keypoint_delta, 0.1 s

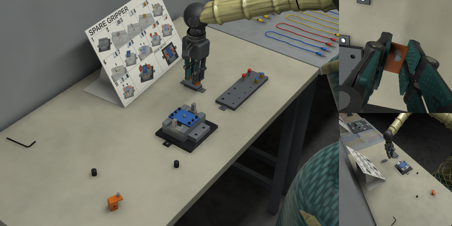R 91 1051 1510, 0 100 1, -70 -1 71, 21. Base. Camera 1164, 0 63 78, 100 0 0

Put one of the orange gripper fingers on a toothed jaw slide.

R494485444485500514513500481 B500500500
